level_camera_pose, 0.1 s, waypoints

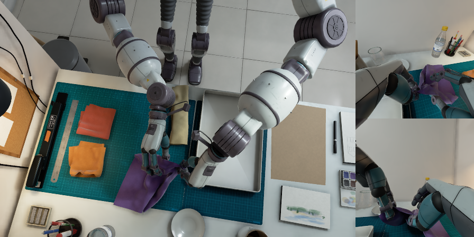R -51 943 108, 19 68 -71, -52 -55 -66, 30, tips 22 33 153, 30 83 155, 6 83 154. L 25 936 101, -47 85 23, 10 -21 97, 0, tips 20 -49 154, 30 -64 155, 6 -63 155. Base. Camera 1038, 1 96 29, 100 -1 0
R487736277519568429448445434030t500500500i500500500m500500500 L506734275453585523510479597000t500500500i500500500m500500500 B500500500

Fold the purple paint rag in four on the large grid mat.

R488736278519569430450446433026t500503500i500498500m500499500 L506734275453585523510479597001t503483495i499513495m500506498
